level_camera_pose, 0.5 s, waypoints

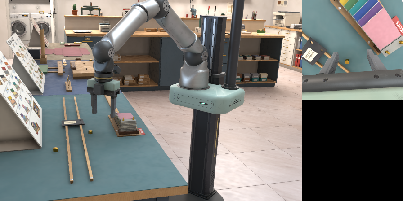R -160 401 1210, 0 100 1, 92 1 -38, 66. Camera 471, 1 28 96, 100 -4 0
R460600552500600501592501462066

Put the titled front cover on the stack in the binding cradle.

R432605562500600500537500407066
